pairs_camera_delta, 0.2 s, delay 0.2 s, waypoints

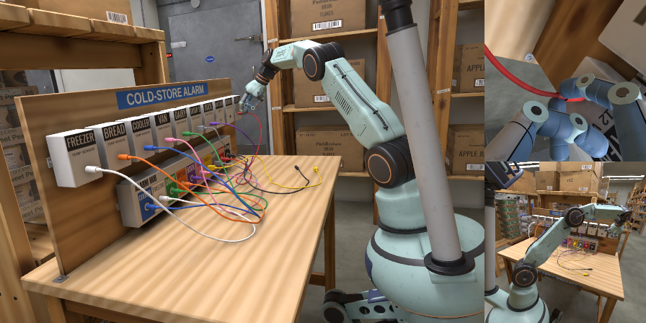R 9 -215 1398, -47 78 41, -82 -56 14, 17, tips 0 28 100, 11 -4 139, -10 -4 139. Base. Camera 371, -8 -96 -26

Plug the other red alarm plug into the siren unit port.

position x=+6 y=+2 z=-2 rotation rx=+0.1 ry=-0.1 rz=+0.2 grip=-2 thumb thumb_x=+0 thumb_y=+0 thumb_z=-2 index index_x=+0 index_y=+5 index_z=+2 middle middle_x=+0 middle_y=+5 middle_z=+1 | base forward=+0 left=+0 turn_left=+0.0
